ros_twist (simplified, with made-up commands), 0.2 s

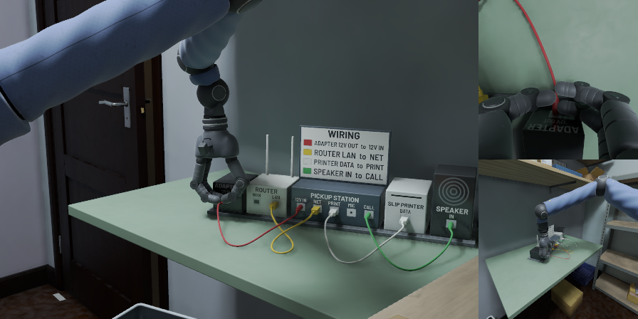R 748 -67 43, 0 -10 -99, -47 88 -9, 0, tips 0 -15 160, 15 4 160, -15 9 160. Base. Camera -67 -1240 474, 58 78 -22, 80 -60 0

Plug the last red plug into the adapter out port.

twist: {linear: {x: 0.055, y: 0.053, z: -0.004}, angular: {x: 0.03, y: -0.01, z: -0.16}}
gripper: {position: 0.000}
thumb: {thumb_x: 0.000, thumb_y: 0.009, thumb_z: -0.003}
index: {index_x: 0.000, index_y: -0.005, index_z: 0.000}
middle: {middle_x: 0.000, middle_y: 0.000, middle_z: 0.000}
cmd_vel: {linear: {x: -0.001, y: -0.001}, angular: {z: 0.00}}
